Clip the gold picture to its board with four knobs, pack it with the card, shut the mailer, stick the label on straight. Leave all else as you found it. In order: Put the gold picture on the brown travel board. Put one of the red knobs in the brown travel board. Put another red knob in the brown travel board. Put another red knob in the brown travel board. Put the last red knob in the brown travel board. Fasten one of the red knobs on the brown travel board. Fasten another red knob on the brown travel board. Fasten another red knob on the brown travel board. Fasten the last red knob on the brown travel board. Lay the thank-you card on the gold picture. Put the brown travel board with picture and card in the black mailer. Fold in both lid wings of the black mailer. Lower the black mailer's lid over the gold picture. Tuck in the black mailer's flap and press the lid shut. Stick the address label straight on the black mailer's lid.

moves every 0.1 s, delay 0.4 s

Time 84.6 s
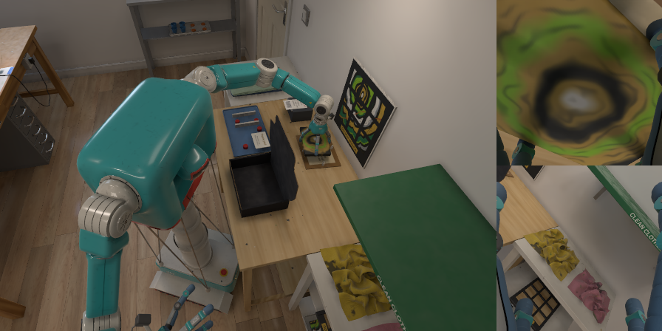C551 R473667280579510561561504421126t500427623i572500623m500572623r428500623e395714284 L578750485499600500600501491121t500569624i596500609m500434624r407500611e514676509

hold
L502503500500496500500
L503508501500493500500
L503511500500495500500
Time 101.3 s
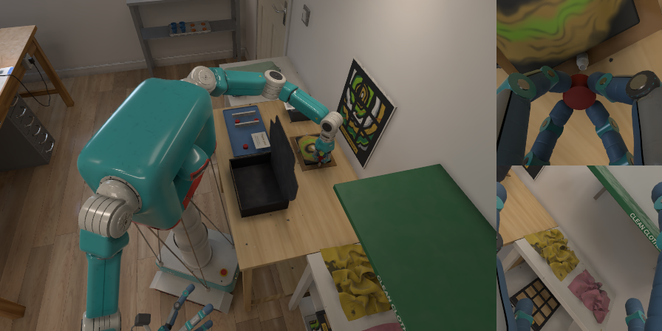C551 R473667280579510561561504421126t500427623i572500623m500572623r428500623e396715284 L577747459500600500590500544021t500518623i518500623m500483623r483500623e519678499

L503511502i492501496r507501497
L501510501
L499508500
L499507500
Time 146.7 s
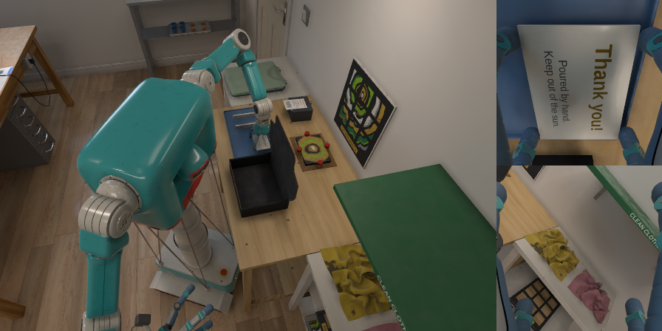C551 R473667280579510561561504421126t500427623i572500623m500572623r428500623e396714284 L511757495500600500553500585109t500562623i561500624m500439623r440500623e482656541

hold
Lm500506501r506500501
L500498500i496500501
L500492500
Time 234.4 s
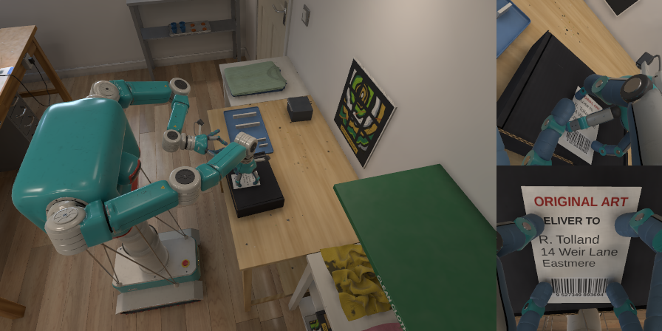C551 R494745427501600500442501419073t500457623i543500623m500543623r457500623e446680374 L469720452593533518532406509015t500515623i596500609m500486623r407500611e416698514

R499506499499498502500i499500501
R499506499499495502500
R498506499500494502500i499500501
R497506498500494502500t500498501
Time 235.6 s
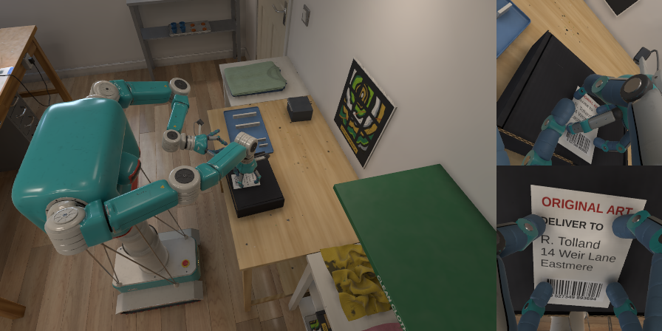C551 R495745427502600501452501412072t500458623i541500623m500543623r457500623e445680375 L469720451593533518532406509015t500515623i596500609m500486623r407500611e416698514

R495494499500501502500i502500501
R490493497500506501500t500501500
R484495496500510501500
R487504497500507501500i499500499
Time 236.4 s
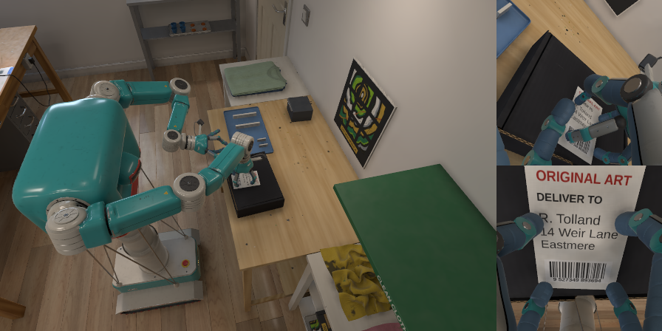C551 R489745426500600500444500417073t500457623i544500624m500543623r457500623e450680367 L470720451593533518532406509015t500515623i596500609m500486623r407500611e416698514

R500493499500500501500i499500501 Lt500505500m500495500
R502480498501499500500i498500501 Lt500513500m500487500
R507469495505498498500i499500500 Lt500520500m500479500
R511466491509498496500 Lt500517500m500482500
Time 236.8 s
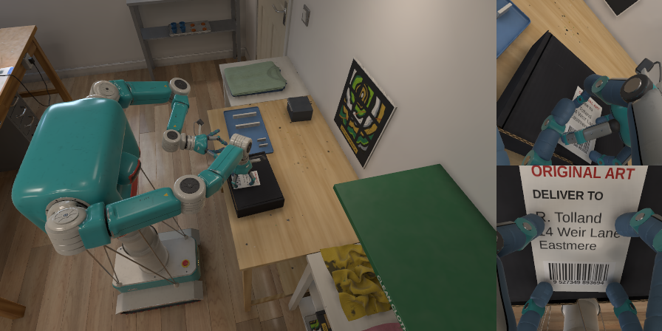C551 R489745426501600501444501417073t500457623i544500623m500543623r457500623e450681366 L469720451593533518532406509015t500515623i596500609m500486623r407500611e416698514

R516466488512497495500 Lm500488500
R518466488513496494500e511493462
R518467488513496493500
R518467488514497493500
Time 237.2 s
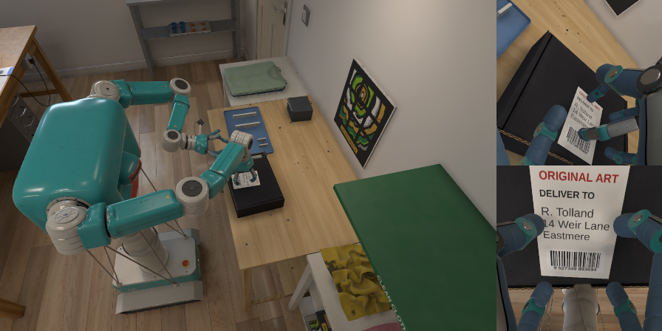C551 R492736425503600506445507417073t500457623i542500623m500543623r457500623e453677362 L470720452593533518532406509045t500530623i596500609m500472623r407500611e416698514

R519466488514497493500
R517469488512497493500
R510481493507498495500
hold
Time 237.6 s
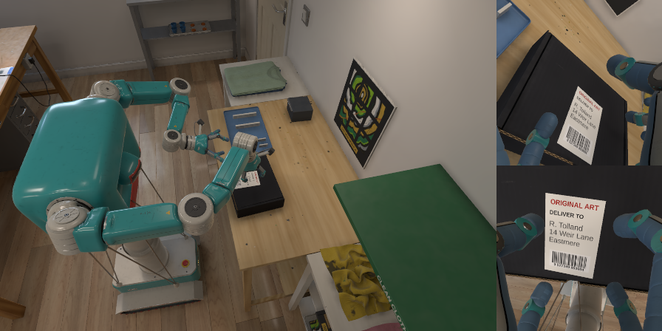C551 R500722420512596526451529417073t500457623i542500623m500543623r457500623e458673345 L470720452593533518532406509059t500537623i596500609m500464623r407500611e416698514

hold
R499499500
hold
hold
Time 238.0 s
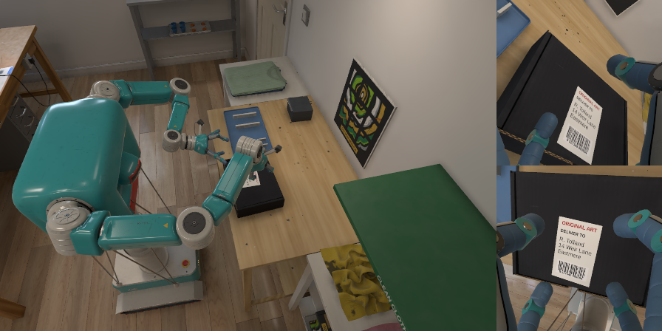C551 R506711416519590540457544421073t500457623i542500623m500543623r457500623e460671334 L470720451593533518532406509059t500537623i596500609m500464623r407500611e416698514

hold
L498498499
hold
R499499500501500500500
hold
L499499500
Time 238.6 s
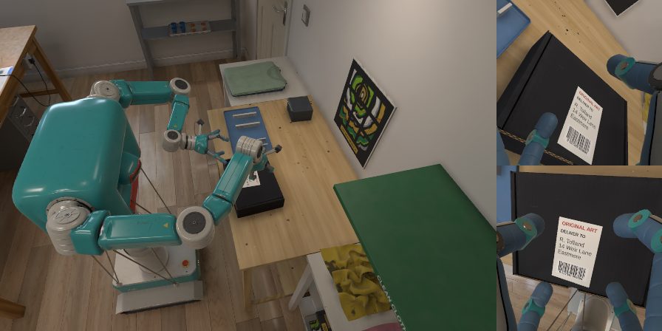C551 R506711416519590540457544421073t500457623i542500623m500543623r457500623e460671334 L470720452593533518532406509059t500537623i596500609m500464623r407500611e416698514

hold
hold
hold
hold
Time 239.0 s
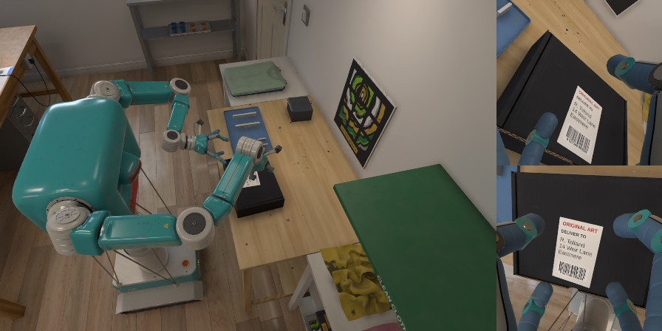C551 R506712416519590540457544421073t500457623i542500623m500543623r457500623e460671334 L469720451593533518532406509059t500537623i596500609m500464623r407500611e416698513

hold
hold
hold
hold
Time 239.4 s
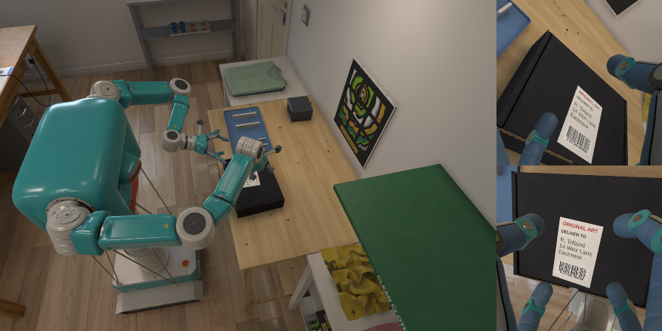C551 R506712416519590540457545421073t500457623i542500623m500543623r457500623e460671334 L469720451593533518532406509059t500537623i596500609m500464623r407500611e416698513

hold
hold
hold
hold
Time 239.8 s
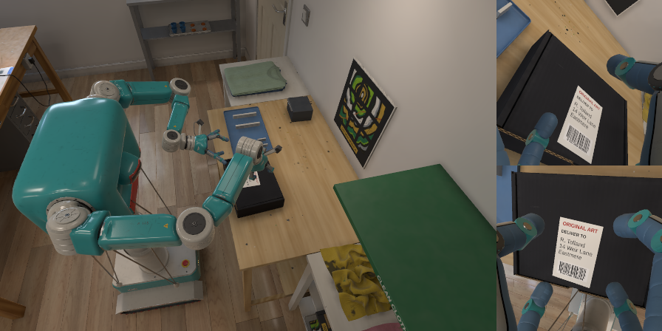C551 R506712416519590540457545421073t500457623i542500623m500543623r457500623e460671334 L469720451593533518532406509059t500537623i596500609m500464623r407500611e416698513

done
